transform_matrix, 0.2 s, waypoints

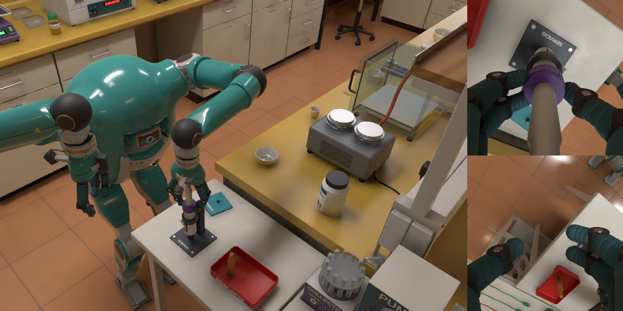R 440 -314 301, 0 0 -100, -68 73 0, 39, tips 0 -29 145, 12 28 146, -12 28 146. L 469 -79 156, -1 0 -100, -86 -51 1, 28, tips 0 24 145, 12 -23 146, -12 -20 146. Base. Camera 1099 -540 968, -55 54 -64, 68 73 3
right matrix: -0.732 -0.681 0.001 0.440 -0.681 0.732 0.004 -0.314 -0.003 0.003 -1.000 0.301; gripper: 0.039; thumb: 0.000 -0.029 0.145; index: 0.012 0.028 0.146; middle: -0.012 0.028 0.146
left matrix: 0.511 -0.859 -0.006 0.469 -0.859 -0.511 -0.004 -0.079 0.000 0.007 -1.000 0.156; gripper: 0.028; thumb: 0.000 0.024 0.145; index: 0.012 -0.023 0.146; middle: -0.012 -0.020 0.146
base: 0.000 0.000 0.000

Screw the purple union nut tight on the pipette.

right matrix: -0.735 -0.678 -0.002 0.441 -0.678 0.735 0.002 -0.313 0.000 0.003 -1.000 0.301; middle: -0.012 0.027 0.146
left matrix: 0.040 -0.999 -0.006 0.470 -0.999 -0.040 0.000 -0.079 0.000 0.006 -1.000 0.155; gripper: 0.014; thumb: 0.000 0.001 0.137; index: 0.012 -0.006 0.141; middle: -0.012 -0.005 0.141
base: 0.001 0.000 0.000
